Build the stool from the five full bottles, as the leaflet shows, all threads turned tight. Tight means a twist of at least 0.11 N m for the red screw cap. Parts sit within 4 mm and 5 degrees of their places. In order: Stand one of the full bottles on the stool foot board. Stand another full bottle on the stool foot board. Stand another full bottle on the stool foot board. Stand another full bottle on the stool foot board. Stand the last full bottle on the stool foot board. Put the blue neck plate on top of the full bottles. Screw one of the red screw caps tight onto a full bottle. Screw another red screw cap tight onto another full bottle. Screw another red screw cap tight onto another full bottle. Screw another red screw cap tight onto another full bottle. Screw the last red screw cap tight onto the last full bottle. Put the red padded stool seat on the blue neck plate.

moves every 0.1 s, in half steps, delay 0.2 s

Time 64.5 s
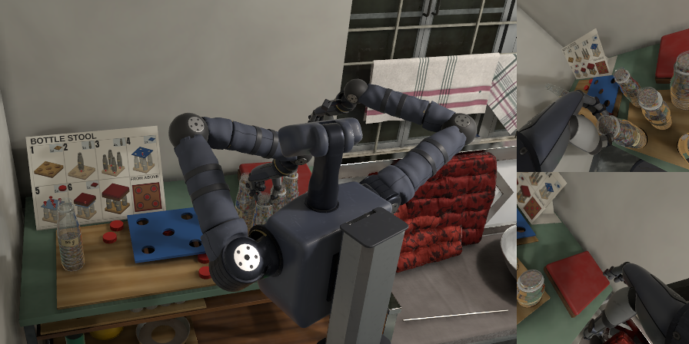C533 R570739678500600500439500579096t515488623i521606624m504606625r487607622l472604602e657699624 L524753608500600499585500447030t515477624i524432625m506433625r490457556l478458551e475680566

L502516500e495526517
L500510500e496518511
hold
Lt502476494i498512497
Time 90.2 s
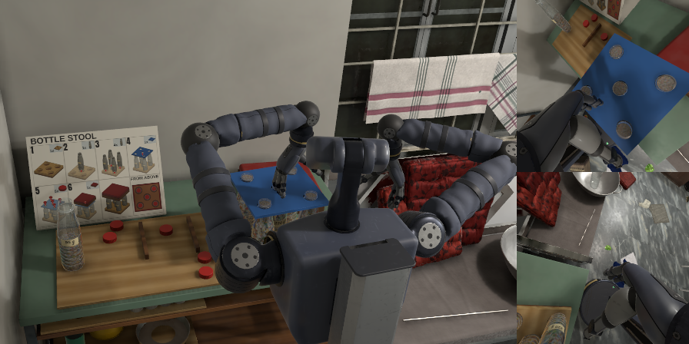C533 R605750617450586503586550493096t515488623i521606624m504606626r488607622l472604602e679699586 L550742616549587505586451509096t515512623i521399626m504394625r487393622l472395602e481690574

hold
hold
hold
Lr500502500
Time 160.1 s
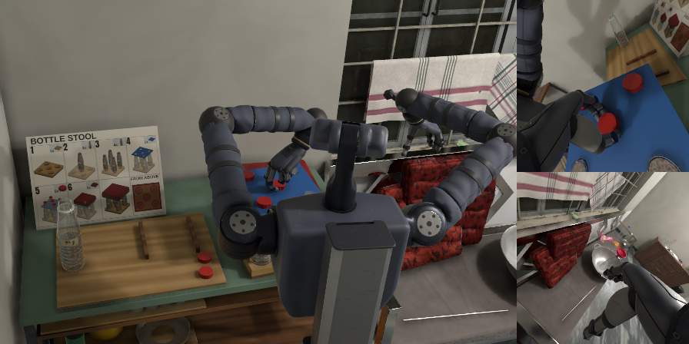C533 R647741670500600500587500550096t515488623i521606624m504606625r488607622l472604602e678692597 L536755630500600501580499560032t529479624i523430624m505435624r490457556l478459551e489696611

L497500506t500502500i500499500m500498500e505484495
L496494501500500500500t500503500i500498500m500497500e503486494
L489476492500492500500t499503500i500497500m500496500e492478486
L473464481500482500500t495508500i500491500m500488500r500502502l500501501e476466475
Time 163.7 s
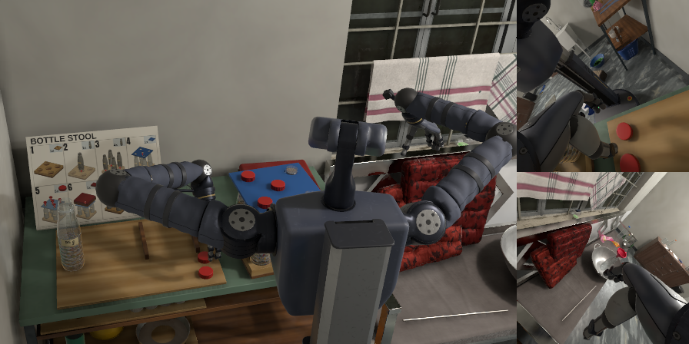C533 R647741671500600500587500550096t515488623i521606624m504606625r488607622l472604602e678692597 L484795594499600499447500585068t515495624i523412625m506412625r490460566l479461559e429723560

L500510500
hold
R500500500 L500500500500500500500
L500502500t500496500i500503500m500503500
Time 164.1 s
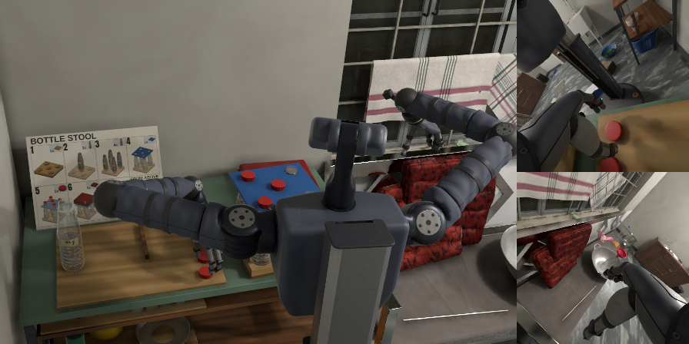C533 R647741671500600500587500550096t515488623i521606624m504606625r488607622l472604602e678692597 L484801593499600498438501579068t515495624i523412625m506412625r490460566l479461559e428724559

L502520502t500495500i500505500m500505500
L501542504502500498500t500495500m500505500
L501544504t500495500i500505500m500505500
L500532502t500495500i500505500m500505500
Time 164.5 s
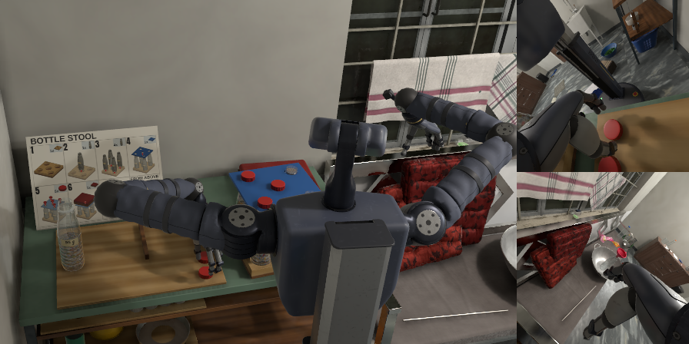C533 R647741671500600500587500550096t515488623i521606624m504606625r488607622l472604602e678692597 L484806594500600499438501578060t515490624i523416625m506416625r490460566l479461559e429726561

L500518500t500496500i500505500m500505500
L500508498t500496500i500505500m500505500
L500502500t500496500i500505500m500505500
Lt500496500i500505500m500505500
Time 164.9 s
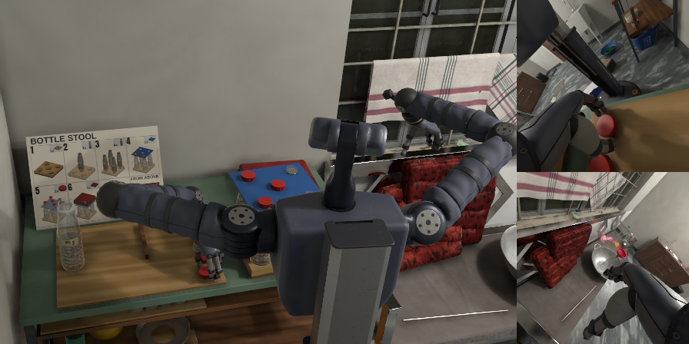C533 R647741671500600500587500550096t515488623i521606624m504606625r488607622l472604602e678692597 L484811594500600499438501578048t515485624i523422625m506422625r490460566l479461559e429727562

Lt500496500i500505500m500505500
Lt500496500i500505500m500505500
Lt500496500i500505500m500505500
Lt500498500i500501500m500501500
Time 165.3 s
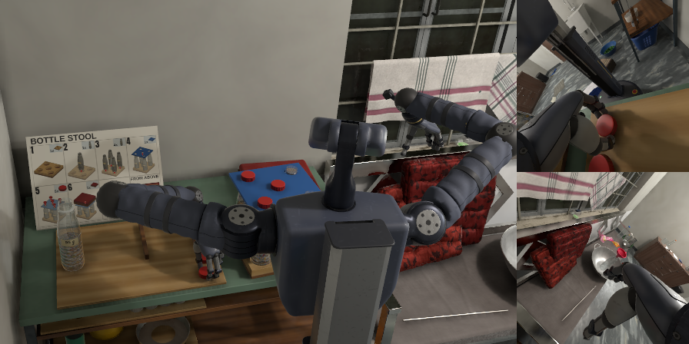C533 R647741671500600500587500550096t515488623i521606624m504606625r488607622l472604602e678692597 L484811594500600499438501578039t515482624i523428626m506428625r490460566l479461559e429727562

Lt501490498i500504499m500503498r500500499l500499499
Lt501482496i499507498m500507497r500500497l501500497
Lt502479495i499510497m500509497l501499497
Li499511497m500510497r500500497
Lr500500497l501499498
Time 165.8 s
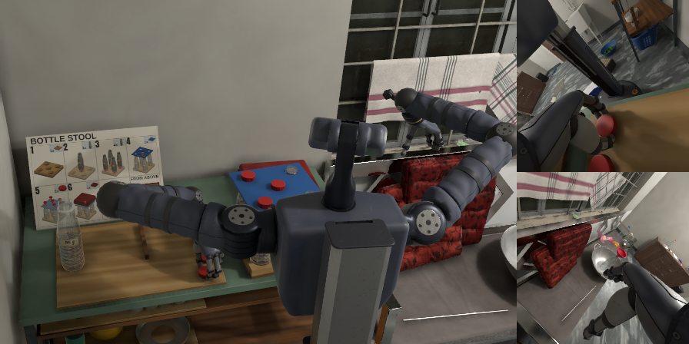C533 R647741671500600500587500550096t515488623i521606624m504606625r488607622l472604602e678692597 L484811594500600499438501578035t515479624i524429625m506429625r490460564l479461557e429727562

L500488500l500500498
L500472500r500500497l500500498
L500454500
L502442498r500499497l500499498
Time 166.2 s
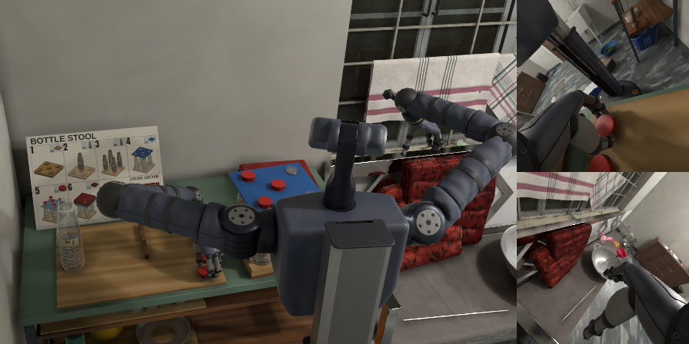C533 R647741671500600500587500550096t515488623i521606624m504606625r488607622l472604602e678692597 L484809594500600499438501578035t515479624i524430625m506429625r490460561l479460554e429726561

L500436500
L500434500
L500436500500500500500r499499498l500499499
L500436500
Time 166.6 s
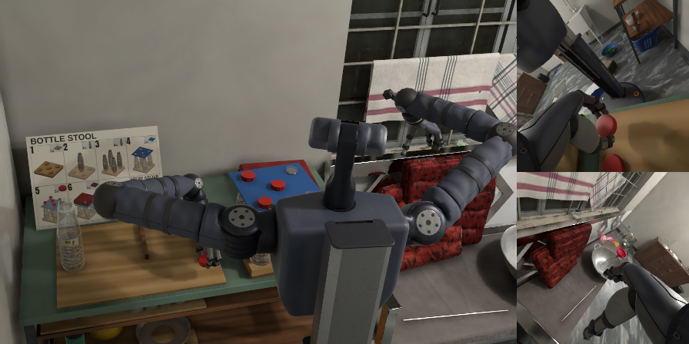C533 R647741671500600500587500550096t515488623i521606624m504606625r488607622l472604602e678692597 L484796594500600499438500578035t515479624i524430625m506429625r490459558l479459552e428724557

L500436500e501480494
L502436500r500498499l500500499
L502436500
L500436500
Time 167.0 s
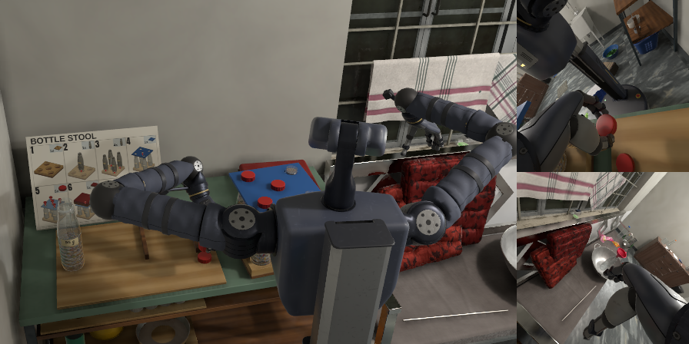C533 R647741671500600500587500550096t515488623i521606624m504606625r488607622l472604602e678691597 L484781594500600500438500578035t515479624i524430625m506429625r490458556l478458551e427720554

L500436502
L500436502500498500500
L504436503500484500500
L507436505500464500500
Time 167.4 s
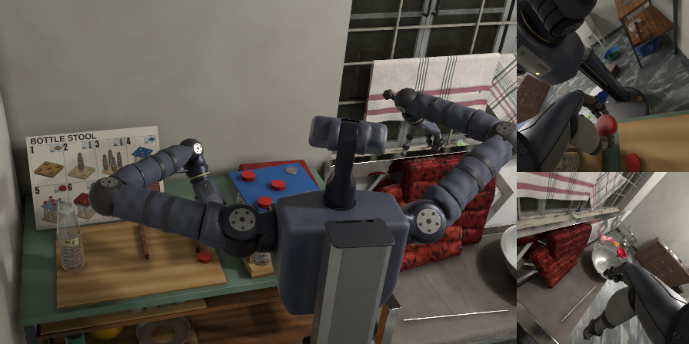C533 R647741671500600500587500550096t515488623i521606624m504606625r488607622l472604602e678691597 L484767595500600500438500578035t515479624i524430625m506429625r490457556l478458551e428718553

L512440512500440502500e498492469
L521446520500422502500
L531454530500414500500
L538466538500412498500
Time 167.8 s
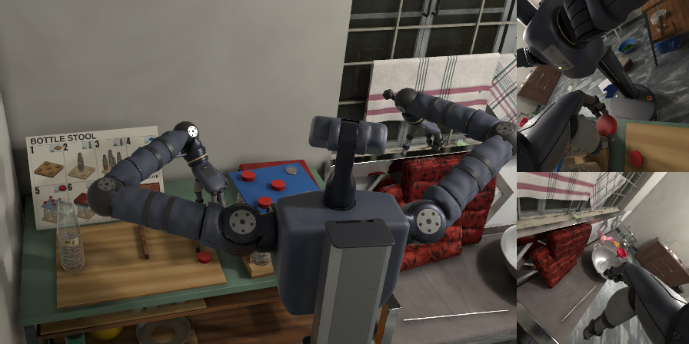C533 R647742671500600500587500550096t515488623i521606624m504606625r488607622l472604602e678691597 L486754597499600500415499553035t515479624i524430625m506429625r490457556l478458551e427717547

L543480543500410500500
L545490545500410500500
L546496547502412500500e501486496
L547500545502412500500e505474507
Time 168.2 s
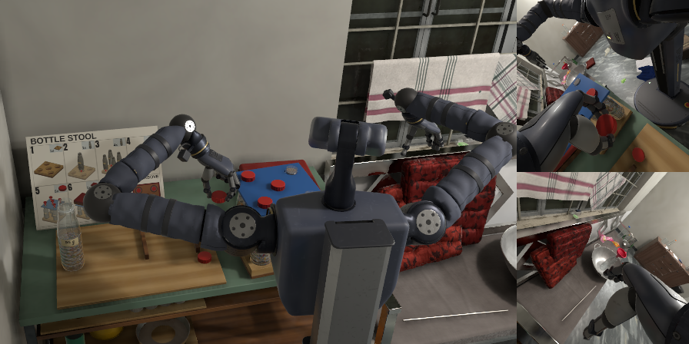C533 R647741671500600500587500550096t515488623i521606624m504606625r488607622l472604602e678691597 L495747605499600499401499488035t515479624i524430625m506429625r490457556l478458551e427717544

L547502543502414500500e509464520
L545502543502418500500
L545502543502420500500
L545502543502420500500
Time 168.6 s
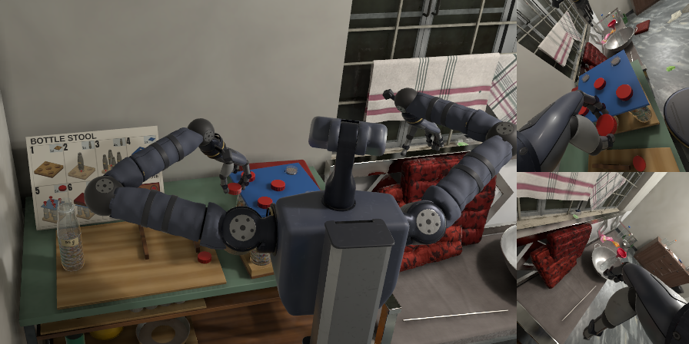C533 R647741671500600500587500550096t515488623i521606624m504606625r488607622l472604602e678691597 L505747615500600498429499430035t515479624i524430625m506429625r490457556l478458551e429709549

L543502543502418502500
L545502543502416502500e579398590
L547500545502414502500e601396594
L548500548502412502500e621408596
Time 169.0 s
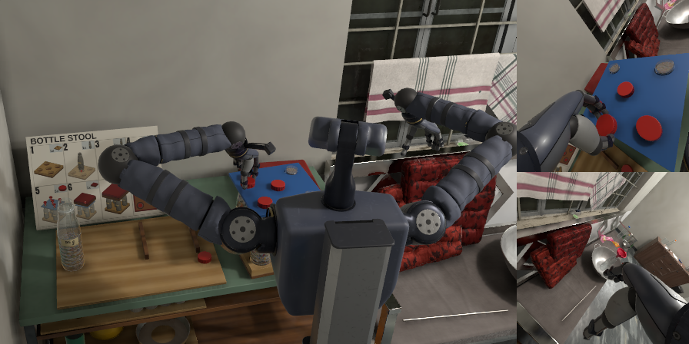C533 R647741671501600500587500550096t515488623i521606624m504606625r488607622l472604602e678691597 L514747624500600498482498402035t515479624i524430625m506429625r490457556l478458551e441690565

L548500548502412500500e631426592
L547502545502412500500e635446582
L547502545502412502500e637466574
L547500545500412502500e632486567
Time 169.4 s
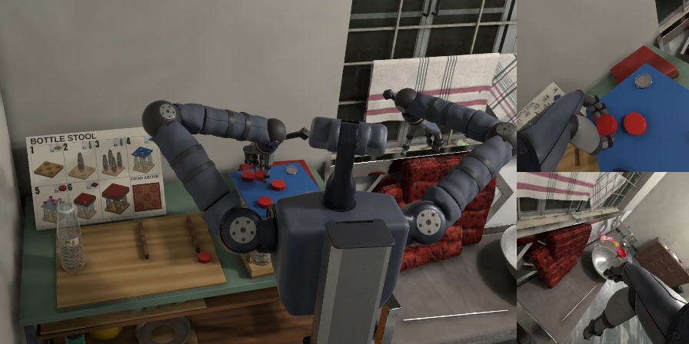C533 R647741671500600500587500550096t515488623i521606624m504606625r488607622l472604602e678691597 L525747634500600499547499412035t515479624i524430625m506429625r490457556l478458551e468673585

L548500546500412500500e623502560
L547502545502412500500e616518554
L547502545502412500500e606536554
L546502547502412500500e586568565
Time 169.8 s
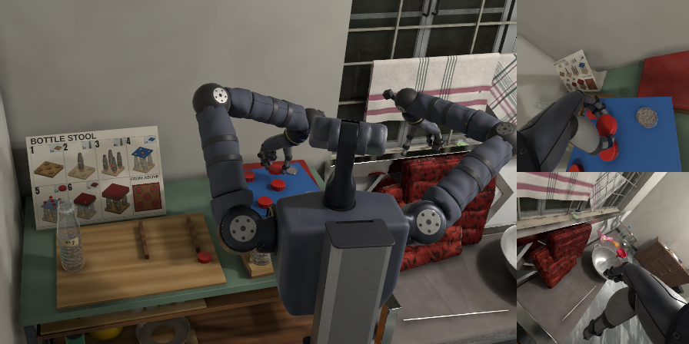C533 R647741671500600500587500550096t515488623i521606624m504606625r488607622l472604602e678691597 L536747644500600499592500460035t515479624i524430625m506429625r490457556l478458551e496674598

L541506542500422500500e561586566
L529510532500438500500e547570545
L515510519502460500500e535534519
L505504507502482500500
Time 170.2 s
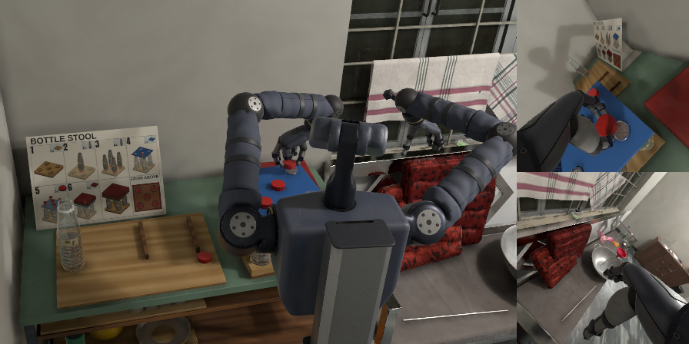C533 R647741671500600500587500550096t515488623i521606624m504606625r488607622l472604602e678691597 L545748653500600499598501521035t515479624i524430625m506429625r490457556l478458551e512688610

L502498500502496498500
hold
hold
L498500502
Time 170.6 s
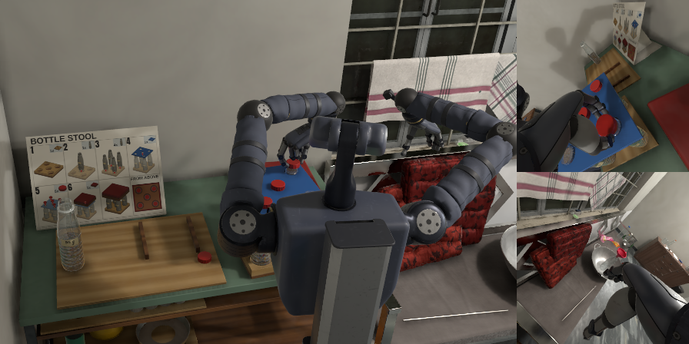C533 R647741671500600500587500550096t515488623i521606624m504606625r488607622l472604602e678691597 L547749655500600500594500534035t515479624i524430625m506429625r490457556l478458551e514690610

hold
L498500500
hold
hold
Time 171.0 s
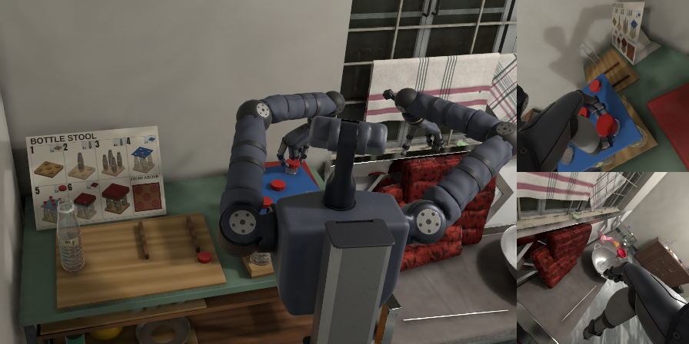C533 R647741671500600500587500550096t515488623i521606624m504606625r488607622l472604602e678691597 L547749655500600500594500534035t515479624i524430625m506429625r490457556l478458551e514690610

hold
L496510499t501477494i498512497m500511497
L494520499t502475493i498513497
L496522501m500512496e488520510
L498516502t502475493e490522510
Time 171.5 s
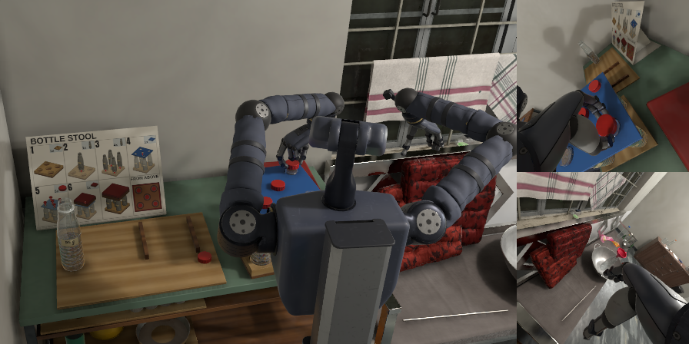C533 R647741671500600500587500550096t515488623i521606624m504606625r488607622l472604602e678691597 L546751655500600500594500534035t515479624i524430625m506429625r490457556l478458551e513691611

L498512500i498514497e493516507
L498510500
L500510500
L500512500498504500500
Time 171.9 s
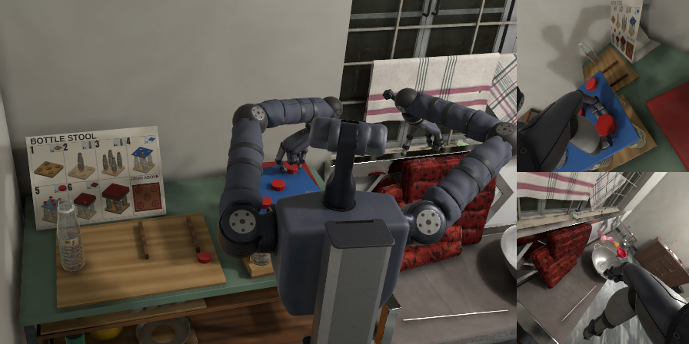C533 R647741671500600500587500550096t515488623i521606624m504606625r488607622l472604602e678691597 L546754655500600500594500534034t515479624i524430625m506430625r490457556l478458551e511694612

L500512500498522500500e484512507
L498512502500544500500e466518508
L498514502500570498500e460494497
L500514502498590498500e461460479
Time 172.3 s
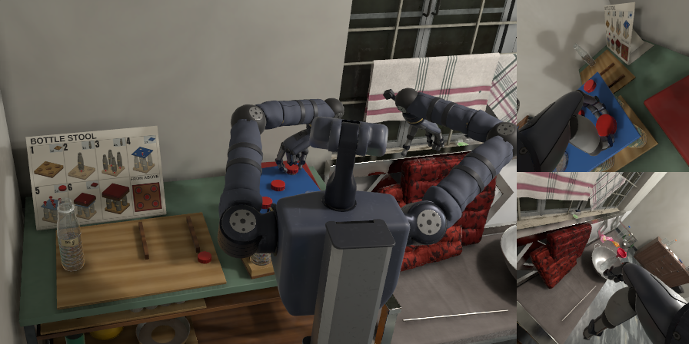C533 R647741671500600500587500550096t515488623i521606624m504606625r488607622l472604602e678691597 L546754655499600500598501518034t515479624i524430625m506430624r490457556l478458551e508695613

L500514502498600500500e452458475
L500514502498602500500e437476478
L498514502498602500500e419500485
L498514502498602500500e412512484
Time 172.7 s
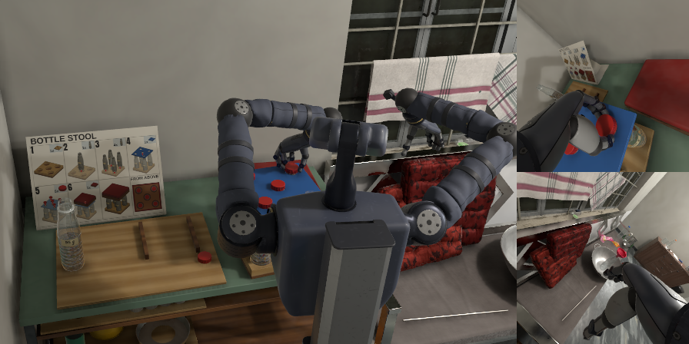C533 R647741670500600500587500550096t515488623i521606624m504606625r488607622l472604602e678691597 L546754655500600500586500449034t515479624i524430625m506430624r490457556l478458551e497688608

L500514500498602500500e408516479
L500514498498602500500e407524477
L498514500498602500500t502474493m500510498e407534475
L498514500498602500500e413542474
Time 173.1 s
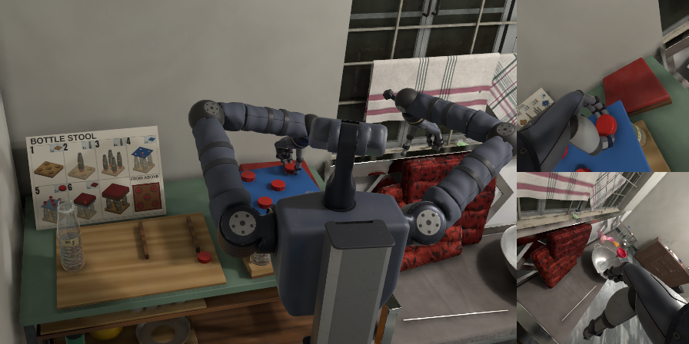C533 R647741671500600500587500550096t515488623i521606624m504606625r488607622l472604602e678691597 L546754655500600500527500404034t515479624i524430625m506430624r490457556l478458551e478690604

L498514498500598500500e425548478
L498514498500594500500e440554485
L498514500498590500500e455554492
L498514500498586500500
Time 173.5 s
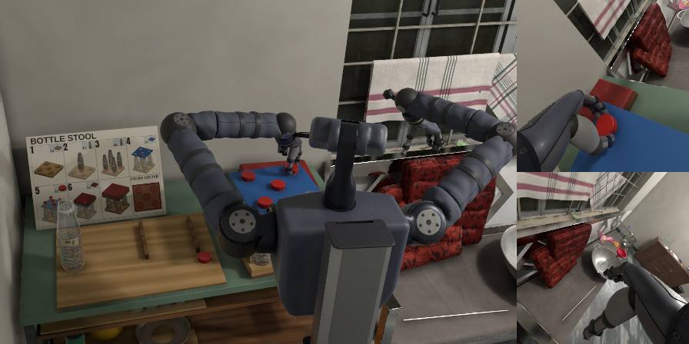C533 R647741671500600500587500550096t515488623i521606624m504606625r488607622l472604602e678691597 L546754655499600501455500410034t515479624i524430625m506430625r490457556l478458551e462699599

L498514500498586500500e483584515
L498514500498590500500e499594526
L496516501498594500500
L496516499498598502500
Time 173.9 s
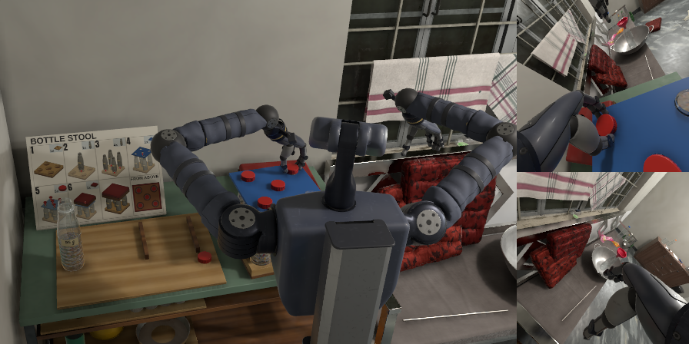C533 R647741671500600500587500550096t515488623i521606624m504606625r488607622l472604602e678691597 L546754655500600501410500456034t516479624i524430625m506430625r490457556l478458551e458714602

L498514500498600502500
L498514502498602502500e573522546
L498516502498604502500e587510547
L498514502498602502500e594506542
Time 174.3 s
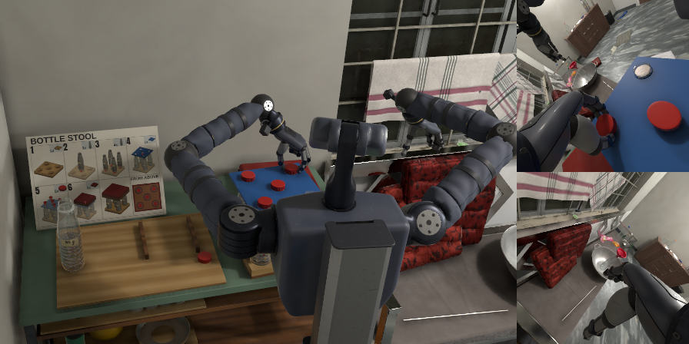C533 R647741671500600500587500550096t515488623i521606624m504606625r488607622l472604602e678691597 L546754655500600501404500528034t516479624i524430625m506430625r490457556l478458551e470722610

L498514502500602502500e599498537
L498516502500602502500e600476529
L498516502500598502500e593450515
L500514502500582502500e581430503
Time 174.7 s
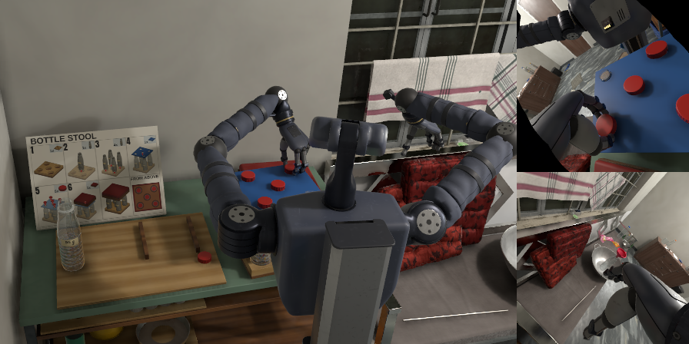C533 R647741671500600500587500550096t515488623i521606624m504606625r488607622l472604602e678691597 L546754654501600500451500587034t516479624i524430625m506430625r490457556l478458551e490720618

L498514502500568502500e575418492
L497514504500562502500e576424484
L497514504500558502500e573442481
L497514504500552500500e558460484
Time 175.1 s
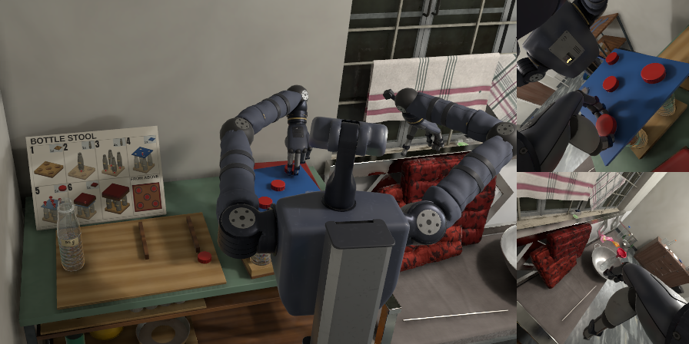C533 R647741671500600500587500550096t515488623i521606624m504606625r488607622l472604602e678691597 L546755654501600500504500600034t516479624i524430625m506430625r490457556l478458551e507703616

L497514504500532500500e532480490
hold
hold
hold
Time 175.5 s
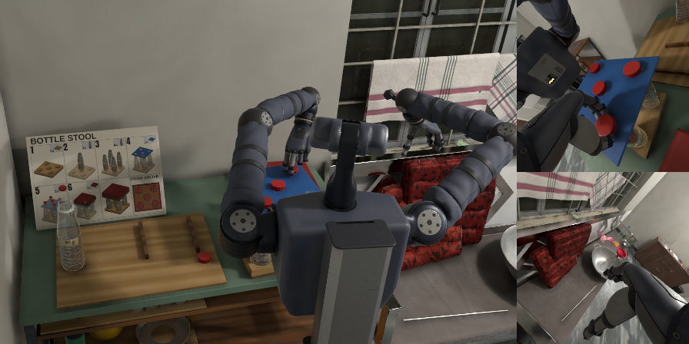C533 R647741671500600500587500550096t515488623i521606624m504606625r488607622l472604602e678691597 L546755654500600499528500596034t515479624i524430625m506430625r490457556l478458551e515697614

L500508502t501479495i498511497m500509497
L499504504t500492499i499504499m500503499e509496498
L499500504t500501500i500499500m500499500e509492496
L500498502502494500500t500502500i500498500m500498500e503492496
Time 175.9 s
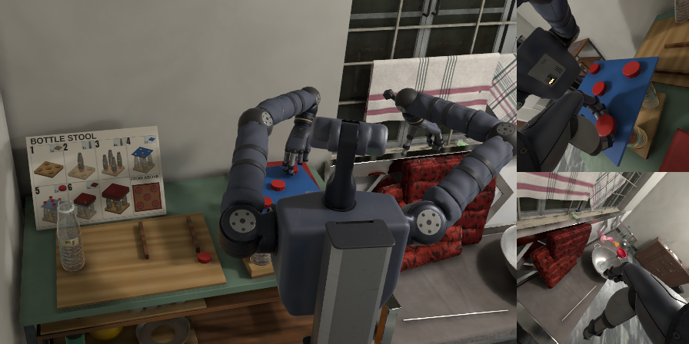C533 R647741671500600500587500550096t515488623i521606624m504606625r488607622l472604602e678691597 L546754654500600499528501596035t515480624i524430625m506430625r490457556l478458551e516697613

L500498500502478500500t500503500i500497500m500497500e486502501
L500498498500458500500t500504500i500497500m500497500e464514508
L500500500500430500500t500507500i500491500m500491500r500501502l500501501e433524512
L500502500500406500500t500505500m500493500r500502506l501502505e403530508
